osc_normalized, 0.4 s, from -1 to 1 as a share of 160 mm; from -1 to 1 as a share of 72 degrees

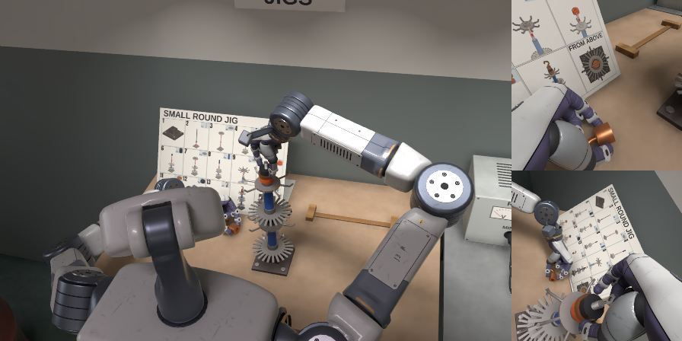R 517 4 334, 0 -1 -100, 67 74 -1, 24, tips 15 20 124, 15 74 126, 6 43 74, -10 39 65, -21 39 59. L 600 152 19, -24 -52 -82, -90 43 -1, 12, tips 16 -28 124, 16 -64 126, 7 -45 63, -10 -43 56, -22 -42 51. Base. Camera -361 -301 1075, 73 27 -63, 29 -95 -8

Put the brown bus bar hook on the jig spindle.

[0.000, -0.004, 0.002, 0.002, -0.002, 0.627, 0.50, 0.000, 0.000, 0.000, 0.000, 0.000, 0.000, 0.000, 0.000, 0.000, 0.000, 0.001, 0.006, 0.000, 0.000, 0.000, 0.000, 0.000, 0.000, 0.000, 0.000, 0.000, 1.00, 0.000, 0.000, 0.000, 0.000, 0.000, 0.000, 0.000, 0.000, 0.000, 0.000, 0.000, 0.000, 0.000, 0.000, 0.000, 0.000, 0.000, 0.000]
